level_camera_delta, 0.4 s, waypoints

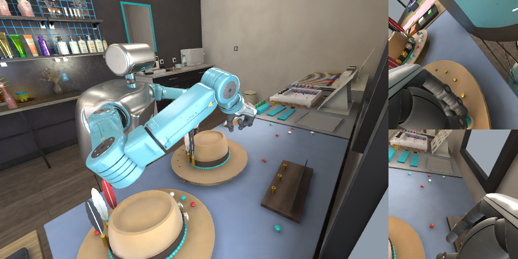R 126 257 528, -12 91 41, 96 0 28, 9, tips 16 30 124, 16 64 125, 7 44 74. L -25 456 829, 0 100 0, 55 0 84, 0, tips 15 -39 124, 24 -52 125, 6 -54 125. Base. Camera 1320, -3 44 90, 100 6 0

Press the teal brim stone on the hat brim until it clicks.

R500500500500500500501t500501500i500500500m500500500 L500504500t502481493i498510496m500510496 B500500500
